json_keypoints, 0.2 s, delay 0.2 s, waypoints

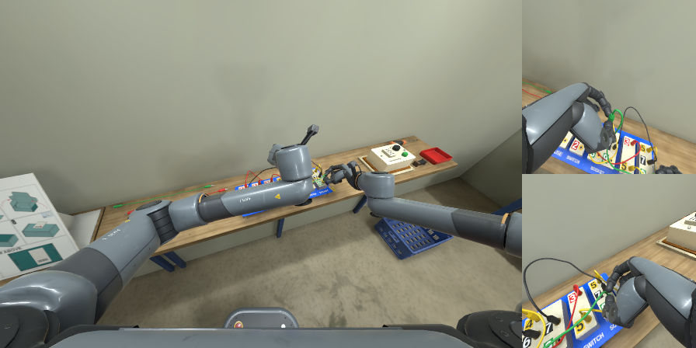R 603 -266 75, 25 67 -70, 87 -48 -15, 0, tips 17 36 107, 25 55 109, 6 44 73, -13 40 65. L 576 -105 212, 47 -54 -70, -63 -76 16, 0, tips 17 -36 108, 25 -57 109, 6 -45 63, -14 -43 56. Base. Head 0 48. Camera 129 0 622, 67 0 -74, 0 -100 0
{"right": {"points": [572.6, -347.0, 158.9, 594.1, -261.6, 76.7, 611.4, -271.2, 73.7], "thumb": [16.8, 35.6, 107.2], "index": [24.6, 54.8, 108.6], "middle": [5.6, 43.8, 73.4], "ring": [-13.1, 39.9, 65.1]}, "left": {"points": [519.8, -40.3, 296.2, 569.3, -112.7, 213.8, 582.0, -97.5, 210.5], "thumb": [17.2, -36.1, 107.8], "index": [24.8, -56.9, 109.5], "middle": [5.6, -45.1, 63.2], "ring": [-13.6, -43.3, 56.4]}, "base": [0.0, 0.0, 0.000], "head": [-0.001, 0.836]}

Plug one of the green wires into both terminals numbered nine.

{"right": {"points": [572.7, -346.4, 158.6, 594.0, -261.3, 76.1, 611.3, -270.9, 73.2], "thumb": [18.5, 41.6, 105.1], "index": [24.5, 49.4, 106.1], "middle": [5.6, 43.8, 69.3], "ring": [-13.1, 39.9, 62.2]}, "left": {"points": [520.1, -41.0, 296.2, 569.5, -113.8, 214.0, 582.6, -98.1, 210.6], "thumb": [21.0, -49.9, 100.1], "index": [23.8, -45.1, 101.5], "middle": [5.6, -44.5, 61.9], "ring": [-13.4, -42.4, 56.0]}, "base": [0.0, 0.0, -0.001], "head": [-0.005, 0.839]}
